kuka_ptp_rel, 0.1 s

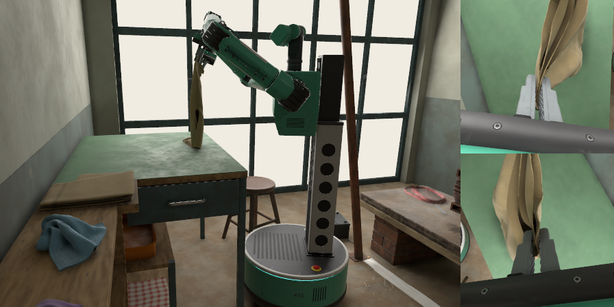R joints 100 57 -62 104 115 -79 -45, 559 -213 1217, 29 64 -71, 92 3 39, 8. L joints 126 6 -82 80 -79 101 -12, 547 -81 1264, 39 0 -92, -92 -2 -39, 6. Torso joints 552. Base. Camera 203 1714 1225, 9 -97 -25, -100 -10 1

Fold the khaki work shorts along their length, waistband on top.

R: PTP_REL {A1 -0.64, A2 0.91, A3 0.12, A4 1.76, A5 0.10, A6 0.61, A7 0.79}
R: GRIP(5.5)
L: PTP_REL {A1 -0.33, A2 0.58, A3 0.08, A4 2.09, A5 0.35, A6 -0.26, A7 1.58}
L: GRIP(3.5)
